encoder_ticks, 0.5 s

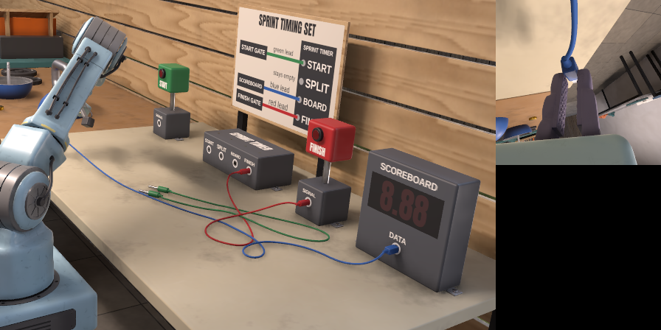R joints -35 51 37 74 -18 68 -77, 343 562 86, -39 29 -87, -84 -50 21, 12. Torso joints 438. Base. Camera -236 -1077 552, 58 76 -30, 81 -58 8
1645,2630,2471,2887,1847,2821,1168,12,438,0,0,2048

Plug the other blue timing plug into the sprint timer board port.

1659,2549,2398,3003,1885,2646,1340,0,438,0,0,2048
